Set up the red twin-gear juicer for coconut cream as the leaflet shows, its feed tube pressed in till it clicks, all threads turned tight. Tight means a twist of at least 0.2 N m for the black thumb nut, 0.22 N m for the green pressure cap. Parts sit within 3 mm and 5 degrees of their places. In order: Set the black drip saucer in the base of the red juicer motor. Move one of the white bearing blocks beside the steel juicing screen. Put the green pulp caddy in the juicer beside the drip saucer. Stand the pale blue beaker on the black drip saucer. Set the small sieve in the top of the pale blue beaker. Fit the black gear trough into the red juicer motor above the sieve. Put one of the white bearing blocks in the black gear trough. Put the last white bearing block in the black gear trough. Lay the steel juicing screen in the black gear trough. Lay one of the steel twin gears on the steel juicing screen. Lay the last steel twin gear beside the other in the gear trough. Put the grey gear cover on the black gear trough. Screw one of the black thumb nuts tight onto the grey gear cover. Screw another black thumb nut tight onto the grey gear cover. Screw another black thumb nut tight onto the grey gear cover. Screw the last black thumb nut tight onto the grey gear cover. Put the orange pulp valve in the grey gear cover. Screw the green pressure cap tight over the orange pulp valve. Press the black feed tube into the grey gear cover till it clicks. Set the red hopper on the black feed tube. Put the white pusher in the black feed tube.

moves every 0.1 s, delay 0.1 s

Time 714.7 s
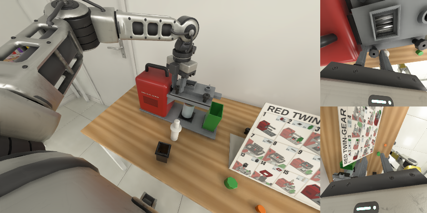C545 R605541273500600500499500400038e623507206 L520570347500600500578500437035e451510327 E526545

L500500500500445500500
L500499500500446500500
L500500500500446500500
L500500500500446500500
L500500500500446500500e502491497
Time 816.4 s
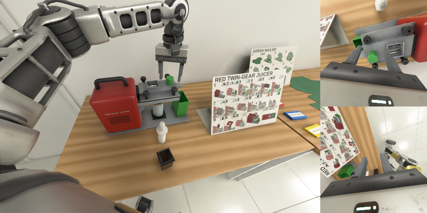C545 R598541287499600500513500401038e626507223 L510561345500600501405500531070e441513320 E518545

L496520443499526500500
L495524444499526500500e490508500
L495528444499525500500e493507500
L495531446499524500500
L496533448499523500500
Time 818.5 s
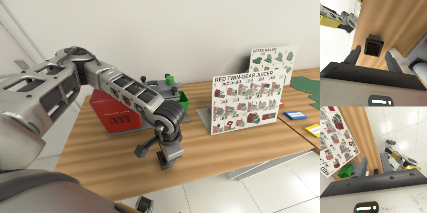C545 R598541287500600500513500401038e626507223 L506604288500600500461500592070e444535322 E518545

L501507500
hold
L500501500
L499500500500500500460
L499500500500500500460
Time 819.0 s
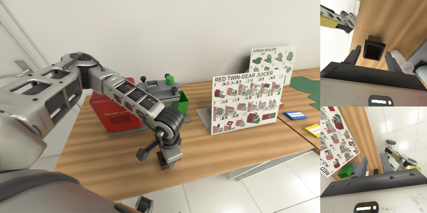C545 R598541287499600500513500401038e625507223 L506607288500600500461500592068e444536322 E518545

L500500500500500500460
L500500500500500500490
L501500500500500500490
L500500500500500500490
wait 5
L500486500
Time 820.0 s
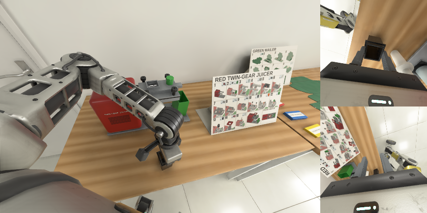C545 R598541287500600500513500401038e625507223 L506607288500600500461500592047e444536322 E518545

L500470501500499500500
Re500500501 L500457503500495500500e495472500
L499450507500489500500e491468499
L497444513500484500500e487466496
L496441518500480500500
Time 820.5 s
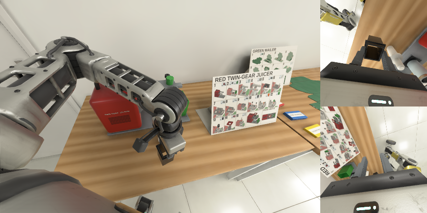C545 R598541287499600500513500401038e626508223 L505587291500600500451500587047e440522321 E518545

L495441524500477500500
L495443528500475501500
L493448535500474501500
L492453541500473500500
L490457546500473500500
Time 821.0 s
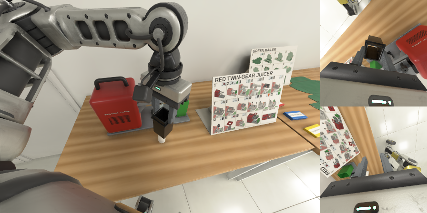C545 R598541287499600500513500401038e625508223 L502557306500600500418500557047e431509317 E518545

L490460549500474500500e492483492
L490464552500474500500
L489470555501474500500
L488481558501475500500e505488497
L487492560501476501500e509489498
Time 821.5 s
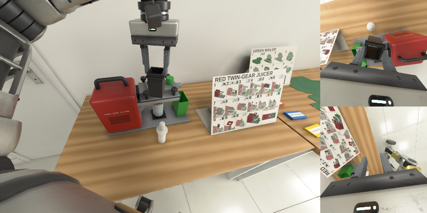C545 R598541287500600500513500401038e626508223 L496537337501600499400501506047e430502314 E518545

L489504554501479501500e511498502
L492514543501482500500e509507505
L495522526501488500500e504509505
L498524511501494501500
L500516503
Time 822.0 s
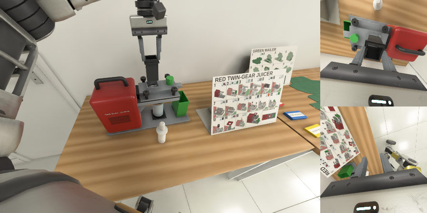C545 R598541287500600500513500401038e626508223 L491543355500600499402500479047e433504316 E518545

hold
L500501500
hold
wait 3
L501501499501500499500
hold
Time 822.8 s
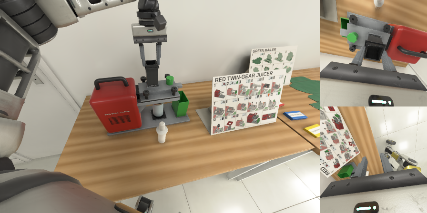C545 R598541287499600500513500401038e626508223 L491546356500600500402500478047e432504316 E518545

L500502499
L500504499
L500507500
L499507500
L499507500
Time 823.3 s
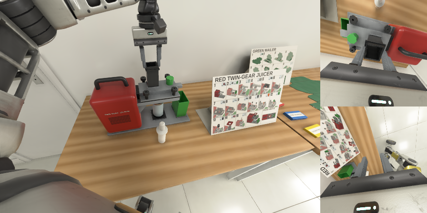C545 R598541287499600500513500401038e626508223 L492548355500600501402501478047e431506316 E518545

L500506500
L501506500
L501505500
hold
hold
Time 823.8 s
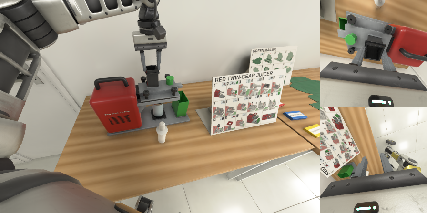C545 R598541287500600500513500401038e626508223 L492551355500600500402500478047e431507317 E518545

L500504500
L500507500
L500509500
L500512500
hold
L500513501
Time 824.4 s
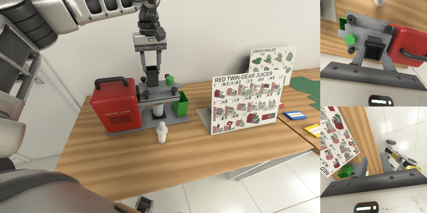C545 R598541287500600500513500401038e626508224 L491552355500600501402500478047e431507317 E518545

hold
hold
hold
L500506500
L500501500
L500499499
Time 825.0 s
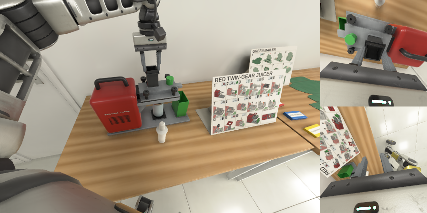C545 R598541287499600500513500401038e626508223 L491551355500600501402500478047e431507317 E518545

L500497499
hold
hold
L501497500500500500513
hold
hold
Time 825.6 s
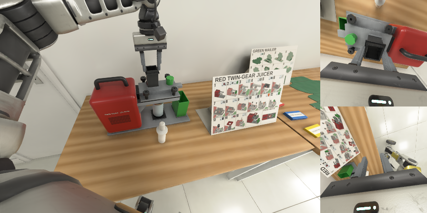C545 R598541287500600500513500401038e626508223 L492551355500600501402501478060e431507317 E518545

hold
L499495500499499500500
L498485500499497500500
L492478503499491500500
L480478509499482500500
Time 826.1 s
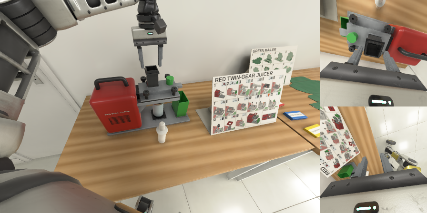C545 R598541287499600500513500401038e625508224 L489544356500600500405500469060e432505316 E518545

L468485515498474499464
L459497518498470498500
L456507520498468499500
L457514520498468499500e479506494
L459518519498468498500
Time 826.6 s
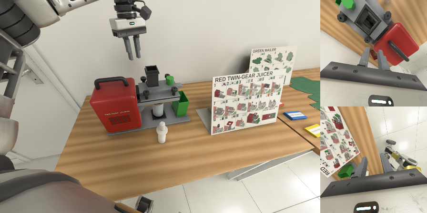C545 R598541287499600500513500401038e626508223 L467545366504600497437500422024e422506313 E518545

L461519518499468498500
L462519518499468498500
L463519518499468498500
L463520518500468498500
L465522517500469498500
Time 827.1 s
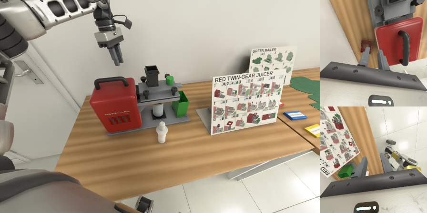C545 R598541287499600500513500401038e626508223 L449555375509600499487500401024e413512311 E518545

L468525516500469498500
L472530515500468498500
L475534513501468497500
L477538511502468497500
L479540511502468498500
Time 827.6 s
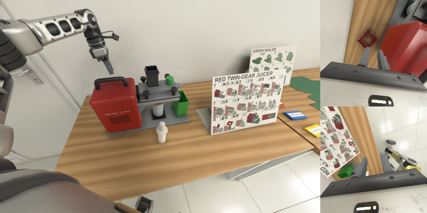C545 R598541287499600500513500401038e626508223 L433574383513599508551500414024e408519309 E518545

L480542511502468498500e494511498
L480544511502468498500e496513499
L479546510502468498500
L479548510502469499500
L479550510502469499500
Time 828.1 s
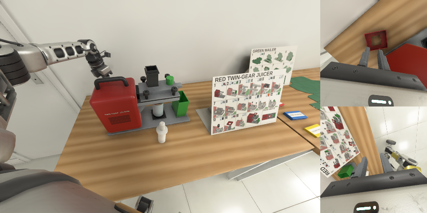C545 R598541287500600500513500401038e626508223 L421598388508598517590500457024e406528309 E518545

L484548508502474500500
L491541505502483500500
L497528502501491500500
L500512501
L500502500
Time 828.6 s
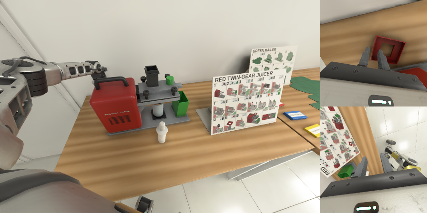C545 R598541287500600500513500401038e626508223 L418614390504598520598500479024e410536311 E518545

hold
L500500500
hold
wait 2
L501507501
L502516501501500499500
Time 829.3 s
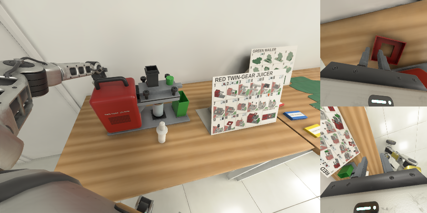C545 R598541287500600500513500401038e626508224 L418616390504598520598500479024e411537312 E518545

L501522500
L499522500
L500516500
L501508500
L500502500
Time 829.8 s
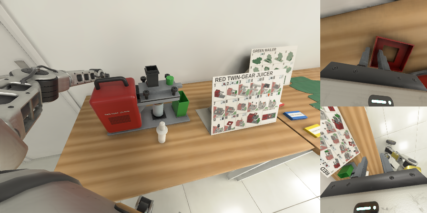C545 R598541287500600500513500401038e626508223 L418624390505598521598500479024e414542312 E518545

hold
hold
L500500500500500500476
hold
hold
hold
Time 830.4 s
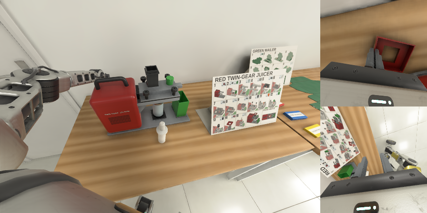C545 R598541287499600500513500401038e626508223 L418624390505598521598500479002e414543312 E518545

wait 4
L500486501
L502470502500501500500
L509455506500504500500
L516446510499507500500
L520441511499510500500
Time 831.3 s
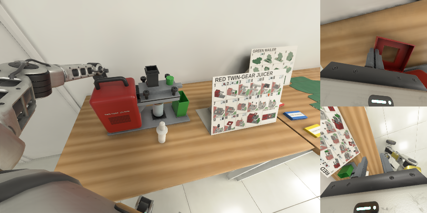C545 R598541287500600500513500401038e626508223 L421610392505598521597500475002e412534312 E518545

L521440508500512500500e507473504
L521439505500512500500e508471504
L521438504500513500500
L521439502500514500500
L522441500500516500500
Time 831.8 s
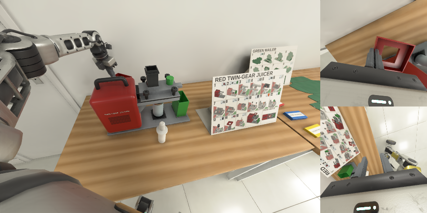C545 R598541287500600500513500401038e626508223 L433574396510598519587500451002e417520314 E518545

L526447497500520499500
L530455494500524500500
L531466492500527500500
L531475490499528500500
L531482488499528500500
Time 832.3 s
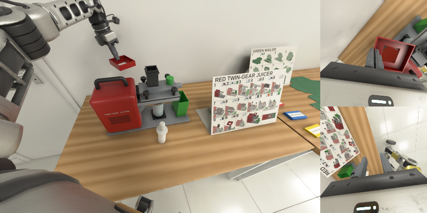C545 R598541287500600500513500401038e626508223 L447552393517598513561500421002e426511316 E518545

L530484486500529500500
L529485485500529500500
L527485484500529500500
L527485484500529499500
L526486483499528499500
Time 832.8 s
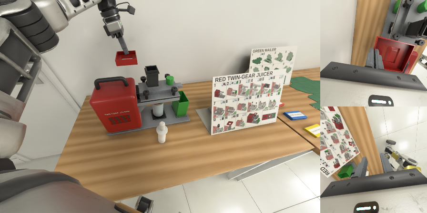C545 R598541287500600500513500401038e626508223 L462544385521598503511501401002e432508317 E518545

L526486482499528500500
L526487482500529500500
L526488481500529500500
L526490481500528500500
L527492481500528500500
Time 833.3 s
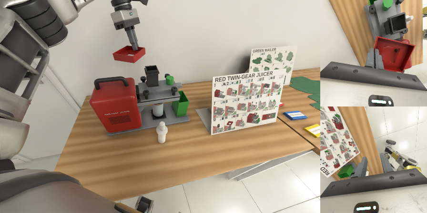C545 R598541287500600500513500401038e626508223 L477537376519598492459500409002e439505317 E518545

L527495481499529500500
L528497481499529500500
L528498480500528500500
L529499480500528500500
L529501481500528500500
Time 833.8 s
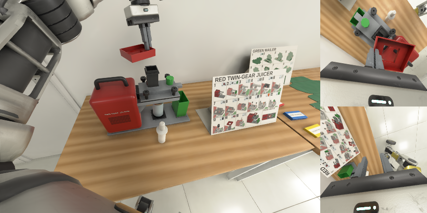C545 R598541287500600500513500401038e626508223 L493535364511598482415500448002e448504318 E518545

L528507483499526500500e519499498
L525512485499521500500
L516517491500513500500
L507521496500506500500
L501514499
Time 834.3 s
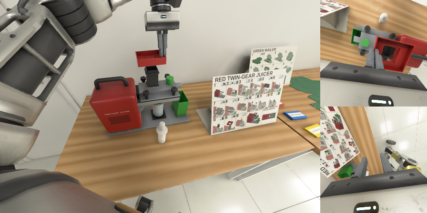C545 R598541287499600500513500401038e625508223 L504541358505598479403500478002e454506318 E518545

hold
hold
hold
hold
hold
L500500500
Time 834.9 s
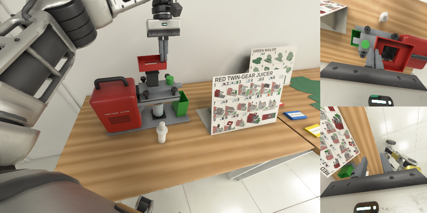C545 R598541287500600500513500401038e626508223 L504543358505598479402500478002e453506319 E518545

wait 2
L500503500500501501500
L499506499
L500508499
L499508500
L500508500
L500507500501500500500
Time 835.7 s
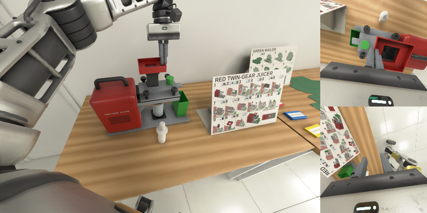C545 R598541287499600500513500401038e626508223 L504547358504598479402499479002e452508319 E518545

L500504500
hold
hold
L500502500500500500510
hold
hold
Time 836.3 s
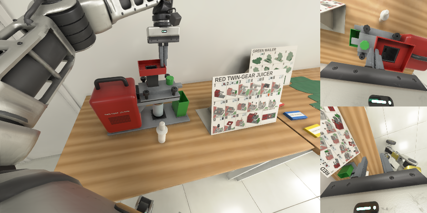C545 R598541287500600500513500401038e626508223 L504548358504598480402500479012e451509319 E518545

hold
L500494500
L500484500
L500476495500502500500
L500475487502506500500
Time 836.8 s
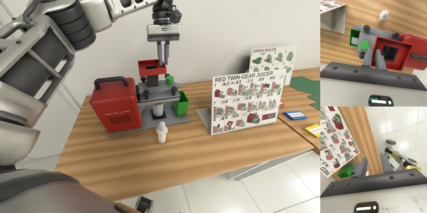C545 R598541287499600500513500401038e626508223 L504543357504598480402500480012e452506318 E518545

L499481475503511500500e483483494
L498490461504515501500e473482493
L497505454504518501534e468490494
L497521455505519500500
L498535460505519499500
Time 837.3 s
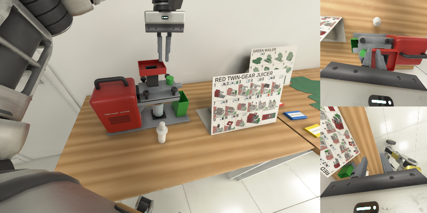C545 R598541287499600500513500401038e626508224 L503541338498599488400499508045e439500316 E518545

L499544466504520499500
L499549469504520499500
L499551470504519498500
L500551472504518498500e492518504
L500551476504517498500e496518504
